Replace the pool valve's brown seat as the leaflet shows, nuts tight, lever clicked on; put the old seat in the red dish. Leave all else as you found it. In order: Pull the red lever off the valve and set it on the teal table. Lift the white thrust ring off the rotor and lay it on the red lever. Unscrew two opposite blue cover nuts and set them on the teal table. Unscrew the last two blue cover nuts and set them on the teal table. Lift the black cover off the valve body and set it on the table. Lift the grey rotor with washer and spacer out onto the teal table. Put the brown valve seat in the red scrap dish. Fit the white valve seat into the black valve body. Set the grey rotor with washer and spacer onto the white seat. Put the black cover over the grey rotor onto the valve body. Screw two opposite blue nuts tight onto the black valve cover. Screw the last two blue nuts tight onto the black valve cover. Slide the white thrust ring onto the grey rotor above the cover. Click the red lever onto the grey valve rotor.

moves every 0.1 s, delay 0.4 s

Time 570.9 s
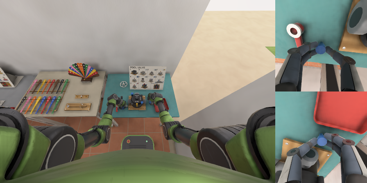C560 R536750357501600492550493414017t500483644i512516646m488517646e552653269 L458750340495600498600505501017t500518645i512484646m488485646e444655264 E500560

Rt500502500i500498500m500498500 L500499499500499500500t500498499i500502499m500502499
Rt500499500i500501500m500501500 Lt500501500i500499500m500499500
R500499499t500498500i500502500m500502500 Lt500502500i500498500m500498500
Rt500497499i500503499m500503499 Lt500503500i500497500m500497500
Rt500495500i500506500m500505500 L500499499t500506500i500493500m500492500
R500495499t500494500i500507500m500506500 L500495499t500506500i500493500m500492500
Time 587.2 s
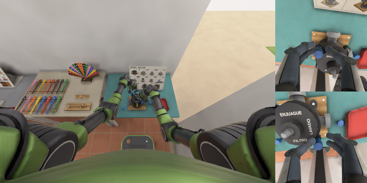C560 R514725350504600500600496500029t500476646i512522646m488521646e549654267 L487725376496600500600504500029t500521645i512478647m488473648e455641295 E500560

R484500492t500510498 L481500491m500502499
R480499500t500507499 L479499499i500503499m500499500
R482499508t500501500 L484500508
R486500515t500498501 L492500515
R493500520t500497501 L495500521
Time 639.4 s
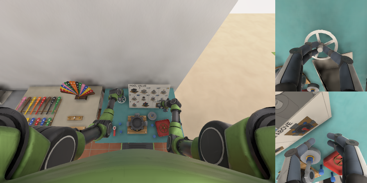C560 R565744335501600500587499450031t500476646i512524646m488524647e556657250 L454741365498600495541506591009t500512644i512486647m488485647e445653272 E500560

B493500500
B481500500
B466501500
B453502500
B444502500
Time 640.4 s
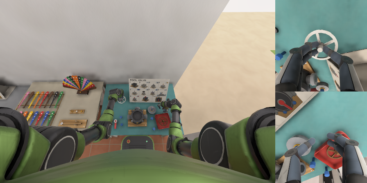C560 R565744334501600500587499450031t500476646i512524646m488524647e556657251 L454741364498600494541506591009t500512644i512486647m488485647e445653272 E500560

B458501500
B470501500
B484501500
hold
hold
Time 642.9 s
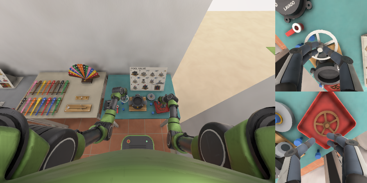C560 R559739347502600499583498444031t500476646i512523646m488523647e557656255 L466732363496600494552507585009t500512644i512486647m488485647e447654269 E500560

R469491548500508500500 L556509487498517501500
R480495531 L537513492499511500500
R489497516500503500500 L519514495
L507510497
hold
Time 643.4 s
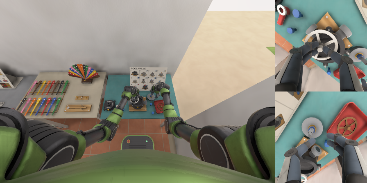C560 R544730371503600497574496432030t500476646i512523646m488523647e555652275 L493727357492599494576510564009t500512644i512486647m488485647e453653269 E500560

hold
hold
hold
hold
hold
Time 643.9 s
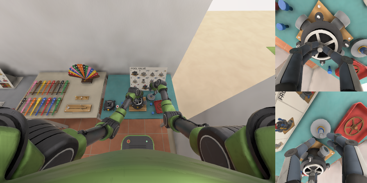C560 R540729377503600497571495430030t500476646i512523646m488523647e553648283 L500731356491599494580511558009t500512644i512486647m488485647e457652272 E500560

L500500499
hold
L500500500
L500499500
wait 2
R499503499 L499500499501499500500
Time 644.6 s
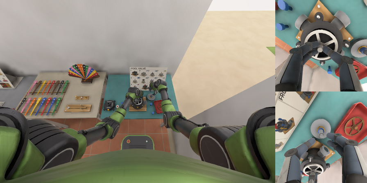C560 R540729377503600497571496430030t500476646i512523646m488523647e553648283 L500732356491599494580510559009t500512644i512486647m488485647e457652272 E500560

R499508498 L498501499
R499514498 L498505498
R499519499 L498508498
R500524499 L499512498
R500528499 L499513499500500499500
R500528499 L500513500
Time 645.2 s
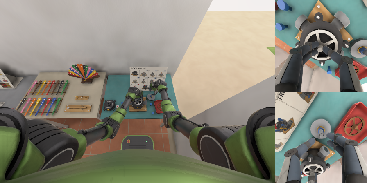C560 R540730377503600497571496430030t500476646i512523646m488523647e553648284 L500732356491599495580510559009t500512644i512486647m488485647e457652272 E500560

R500525499 L500513499
R500518498 L500509499
hold
hold
hold
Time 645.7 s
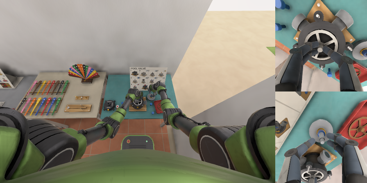C560 R540739377503600497571495430030t500476646i512523646m488523647e553646288 L500736356492600495580510559009t500512644i512486647m488485647e457651273 E500560

hold
hold
hold
hold
R499499500
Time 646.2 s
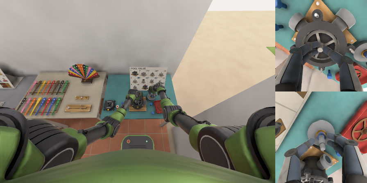C560 R540744377503600497571496430030t500476646i512523646m488523647e553644291 L500738356492600495580510559009t500512644i512486647m488485647e457651274 E500560

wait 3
R499498499
hold
hold
R499499498t500505500i500497501m500495500 Lt500482491i500517492
R500499498501501500500i500496501 L499501499500501500500t500491495i500509495m500509495
Rt500506500i500495500m500495500 Lt500509500i500493499m500493499
R500499498t500506500i500494500m500494500 Lt500521501i500481499m500482499
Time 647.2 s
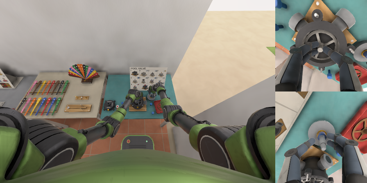C560 R540744377503600497571496430030t500476646i512523646m488523647e553644292 L500738356492600495580510559009t500512644i512486647m488485647e457651274 E500560

R500499498500500500500t500505500i500494500m500495500 Lt500524502i500479500m500480500
Rt500506500i500494500m500494500 L499498499i500484500
Rt500506500i500494500m500494500 L499495499t500511501i500493500m500493500
Rt500506500i500494500m500494500 L500491499i500498500
Rt500501500i500494500m500499500 L500486499t500505500
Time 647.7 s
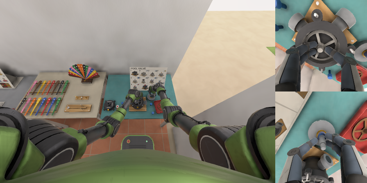C560 R540744377503600498571496429017t500483646i512517647m488517647e553644291 L500739356492600495580510559030t500524645i512476646m488476646e457651274 E500560

Rt500505498i500496498m500496498 L499481499t500503500
Rt500513493i500491495m500489495 L490474498500501500500t500499500
Rt500520490i500486493m500484493 L478470498500503500500t500497500
Rt500516493i500489495m500487495 L458476497500508499500t500497500
R499498499t500514494 L441485495500513499500t500498500
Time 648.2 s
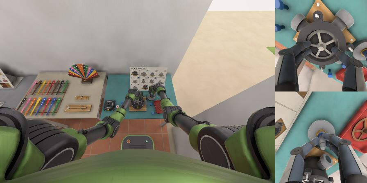C560 R540744377503600497571496429008t500487646i512511648m488512648e553644291 L500736356492600495581510559055t500538645i512466646m488466646e457651273 E500560

L429495494501516498500
R499497499 L425501494501517498500
R499493499 L424506494501517498500
R499486499 L424509494500517498500
R497473497 L424512495500517498500
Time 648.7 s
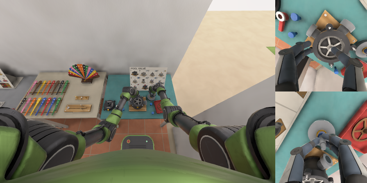C560 R540744377503600497571496429004t500489645i512510646m488511647e553644291 L487727355492600496585509551053t500536645i512466646m488466646e452653268 E500560

R493460495 L424513495500517499500
R485446491t500515493i500489495m500487494 L424513495501517499500
R477439486t500517491i500487494m500485493 L424512494501517499500
R466440481t500519490i500485493m500483492 L424513494501517498500
R456447476 L426512494501516498500
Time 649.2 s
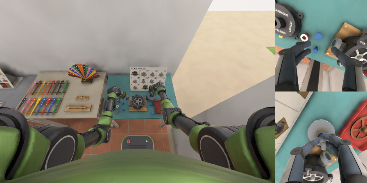C560 R539740377503600497571496429004t500489645i512510646m488511647e553646288 L458730353495600498595506531053t500536645i512466646m488466646e445655264 E500560

R446462471 L436511495500514499500
R439476467 L448508496500511499500
R435488465 L467505497500507500500
R435495464
R443502468
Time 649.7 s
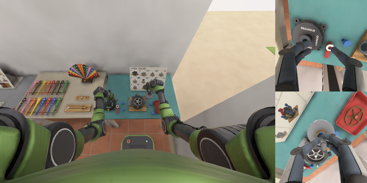C560 R528719371503600498571496429003t500490644i512510646m488511647e551651276 L429736352497600500600502509053t500536645i512466646m488466646e437653270 E500560

R454508474
R471512483
R485514490
R495510496
hold
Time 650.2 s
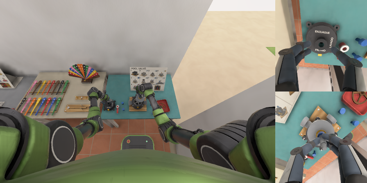C560 R505715359504600497571496429003t500490644i512510646m488511647e547654267 L419738351498600500600502501053t500536645i512466646m488466646e432651275 E500560

hold
hold
hold
hold
R501499499
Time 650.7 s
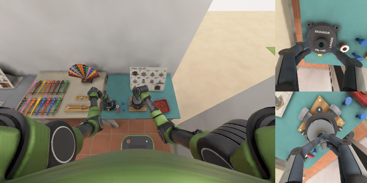C560 R499719356503600497571496429003t500490644i512510646m488511647e545654266 L419738351498600500600502501053t500536645i512466646m488466646e432651275 E500560

R502499499 L501499499
hold
Rt500518491i500485493m500482492
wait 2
R501500500497499499500 L502503499500501500500
R501501500494499498500 L502507498500501501500
R501504501494499498500 L502513499
R501507500 L501517499
R501510500 L501520499
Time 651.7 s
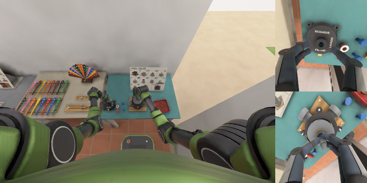C560 R499720356503600497571496429003t500490645i512510646m488511647e545654266 L419738351498600500600502501053t500536645i512466646m488466646e432651276 E500560

R501511499 L501519499
R501511499 L501514498
R502513498
R502513498
Rt500517492m500481491
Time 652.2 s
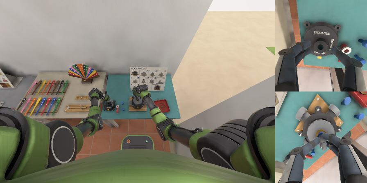C560 R500722356505599491571490431003t500490645i512510646m488511647e544653270 L419743351497600500600503500053t500536645i512466646m488466646e432650278 E500560

hold
hold
hold
hold
R501500499t500513494i500489495m500485493 Lt500496500i500504500m500504500
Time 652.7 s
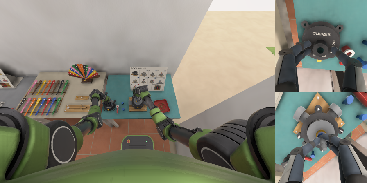C560 R500726356505599491571490431003t500490644i512509646m488511647e543652271 L419747351497600500600503500053t500536645i512466646m488466646e431649280 E500560

R501500500500499500500t500505498i500496498m500495498 Lt500495500i500505500
Rt500499500i500501500m500501500 Lt500495500i500505500m500505500
Rt500498500i500502500m500502500 Lt500495500i500505500m500504500
Rt500497500i500503500m500503500 Lt500495500i500505500m500504500
R501499498t500496500i500504500m500504500 Lt500495500i500505500m500504500
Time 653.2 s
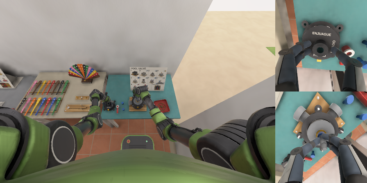C560 R500726356505600491571490431003t500490644i512509646m488511647e544652271 L419746351497600500600503500052t500535646i512466647m488466646e431649280 E500560

R501492498t500486500i500514500m500513499 Lt500495500i500505500m500504500
R500483499i500517500m500514499 Lt500495500i500505500m500504500
R500469499t500490501i500511501m500510500 Lt500500499i500501500m500504500
R503459499m500504500 Lt500501500m500504501
R514460497501500500500 Lt500494499i500504499m500502500
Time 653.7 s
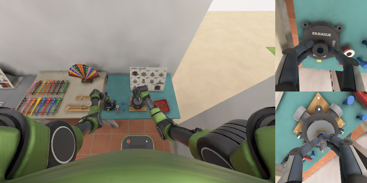C560 R500726356505599491572490431010t500486645i512513646m488515647e543652271 L419746351497600500600503500037t500527646i512474647m488473646e431649280 E500560

R529470496t500499500i500499500m500499500 Lt500485496i500510497m500507498
R545491494502500501500 Lt500478492i500516495m500513495
R555510494 Lt500478491i500518494m500516494
R559528493502501501500
R557539493502501501500 Li500519494
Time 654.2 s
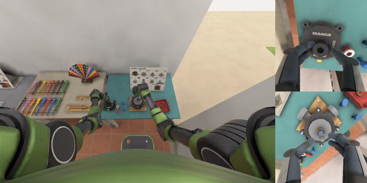C560 R500715356505600492572491431036t500474646i512527647m488527646e544653269 L419746351497600500600503500033t500526646i512475647m488476647e431649280 E500560

R555546493502501501500 L501493500
R552550493 L501486500m500516495
R548553494503500500500 L502474499
R542554495503503500500 L506464499
R531543495502516500500 L520457500
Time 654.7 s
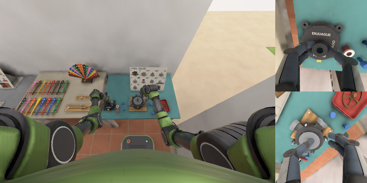C560 R519718354504600494572493431036t500473645i512526647m488526646e551655261 L419747351497600500600503500030t500523645i512476646m488476646e431649280 E500560

R519528497501530500500 L536455501
R509514498501536500500 L552456502
R503505499501534500500 L561457502
R500501500501524500500 L566458502
L568459502
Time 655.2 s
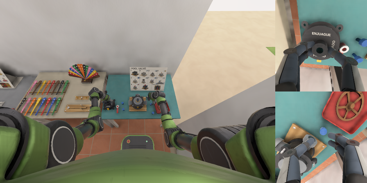C560 R537738352503600496569496428036t500473645i512526647m488526646e554656259 L421737351497600500600503501030t500523645i512476647m488476646e433651275 E500560

L568459503
L569459503
L569459503
L569460502
L570464502
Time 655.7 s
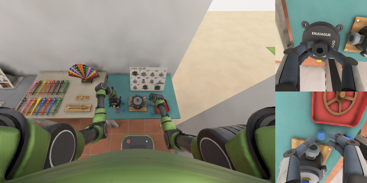C560 R539742352501600496536496407036t500473645i512526647m488526646e553656257 L442721353496600500600504500030t500523645i512476647m488476646e441654268 E500560

L572470502
L575479503
L575488503
L567496502
L554500502
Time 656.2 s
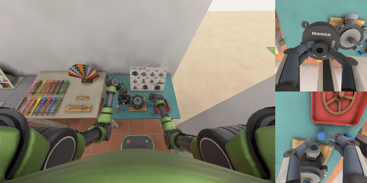C560 R538742352501600496535496406036t500473645i512526647m488526646e553656257 L469706354496600500600504500030t500523645i512476647m488476646e446654268 E500560

R500499499 L535501500
hold
hold
hold
L500499499
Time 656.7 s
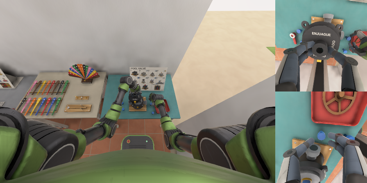C560 R538742352501600496535496406036t500473645i512526647m488526646e553656257 L496702355496600500600504500030t500523645i512476647m488476646e453652273 E500560

hold
hold
hold
R499503499 L500502499
R498507499 L500507499500500501500t500480493m500517494
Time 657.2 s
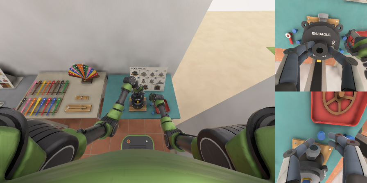C560 R539742352501600496535496406036t500473645i512526647m488526646e553656257 L500702356497600500600503500030t500523645i512476647m488476646e455651274 E500560

R498512499 L500515499
R499516499 L500522499
R499518499 L500529499
R500518499 L499533499
L499533499501500500500
R500507498 L499530499
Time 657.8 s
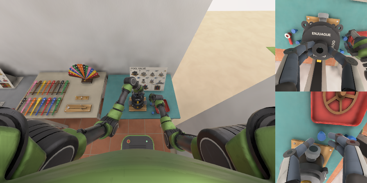C560 R538744352501600496535496406036t500473645i512526647m488526646e553656258 L501705356496600500600504500030t500523645i512476647m488476646e455651274 E500560

L500521498
hold
hold
hold
hold
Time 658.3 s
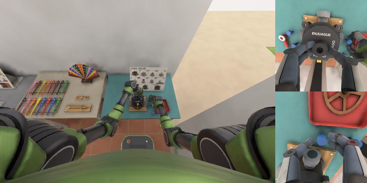C560 R538750352501600496535496406036t500473645i512526647m488526646e553655260 L500717356496600500600504500030t500523645i512476646m488476646e455651274 E500560

L499499499
hold
hold
R499499500
R498499500 L499499499
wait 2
L499498499
hold
